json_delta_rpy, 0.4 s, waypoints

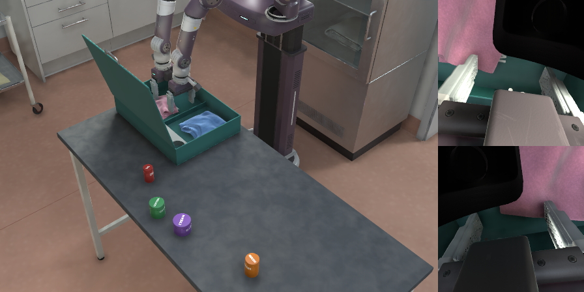R 466 -62 29, 1 5 -100, 100 1 1, 93. L 466 49 30, 2 -5 -100, -100 -1 -2, 93. Base. Camera 1411 1486 1317, -47 -58 -66, -78 62 0

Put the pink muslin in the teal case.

{"right": {"position": {"x": 34.7, "y": 0.3, "z": 64.8}, "rotation": {"roll": 0.0, "pitch": 0.1, "yaw": 0.0}}, "left": {"position": {"x": 33.9, "y": 0.1, "z": 65.1}, "rotation": {"roll": 0.0, "pitch": 0.2, "yaw": 0.0}}, "base": {"forward": 0.0, "left": -0.2, "turn_left": 0.0}}
